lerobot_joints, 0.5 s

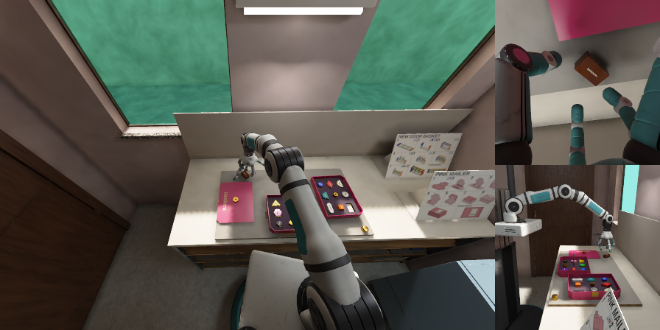R joints -28 67 57 0 57 -10, 677 327 101, -1 0 -100, 79 62 -1, 68, tips 0 -42 147, 113 -36 129, 25 34 147, -25 34 147, -113 -37 129. Torso joints 738. Base. Camera 20 205 921, 64 13 -76, 20 -98 0
{"j1.pos": -27.8, "j2.pos": 66.9, "j3.pos": 57.0, "j4.pos": 0.2, "j5.pos": 56.6, "j6.pos": -10.5, "grip.pos": 43, "thumb_x.pos": 0.0, "thumb_y.pos": -42.0, "thumb_z.pos": 147.0, "index_x.pos": 112.5, "index_y.pos": -36.3, "index_z.pos": 129.2, "middle_x.pos": 25.1, "middle_y.pos": 34.3, "middle_z.pos": 147.2, "ring_x.pos": -24.9, "ring_y.pos": 34.0, "ring_z.pos": 147.0, "little_x.pos": -112.8, "little_y.pos": -36.9, "little_z.pos": 129.1, "t1.pos": 737.5, "forward.pos": 0.0, "left.pos": 0.0, "turn_left.pos": 0.0}

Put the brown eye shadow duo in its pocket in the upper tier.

{"j1.pos": -29.2, "j2.pos": 72.5, "j3.pos": 45.8, "j4.pos": 0.0, "j5.pos": 61.7, "j6.pos": -21.3, "grip.pos": 43, "thumb_x.pos": 0.0, "thumb_y.pos": -42.1, "thumb_z.pos": 147.0, "index_x.pos": 111.9, "index_y.pos": -36.1, "index_z.pos": 129.7, "middle_x.pos": 24.7, "middle_y.pos": 33.7, "middle_z.pos": 147.1, "ring_x.pos": -24.2, "ring_y.pos": 33.4, "ring_z.pos": 146.9, "little_x.pos": -112.4, "little_y.pos": -36.6, "little_z.pos": 129.4, "t1.pos": 737.6, "forward.pos": 0.0, "left.pos": -0.2, "turn_left.pos": 0.0}
